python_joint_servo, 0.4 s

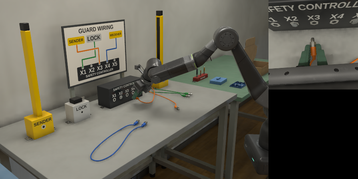R joints 3 44 67 -27 40 46, 757 -160 52, 48 -32 -82, -54 -84 0, 13. Torso joints 311. Base. Camera 571 1284 569, 13 -94 -31, -99 -12 -3
arm.servo_j([0.053, 0.769, 1.172, -0.467, 0.705, 0.804])
arm.gripper.move(0.013)
torso.move(0.311)
base.move(0.000, 0.000, 0.000)

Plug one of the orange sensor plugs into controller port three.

arm.servo_j([0.051, 0.784, 1.160, -0.498, 0.720, 0.868])
arm.gripper.move(0.000)
